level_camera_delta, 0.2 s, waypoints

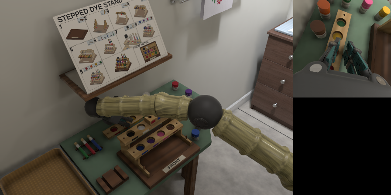R -139 928 964, 49 77 42, 65 0 -76, 22. Base. Camera 976, -3 63 77, 100 4 0

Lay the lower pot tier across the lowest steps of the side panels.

R500511500 B500500500
